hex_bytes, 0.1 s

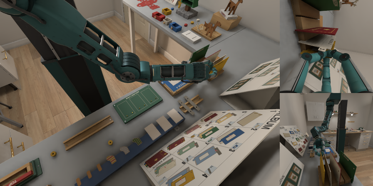R 369 511 509, 80 27 53, 45 -86 -24, 0, tips 0 -6 151, 5 3 152, -8 5 152. Base. Camera 607, -1 82 57, 100 1 0

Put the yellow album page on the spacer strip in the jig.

835874789800800800B74800800800800800800800800800800800800
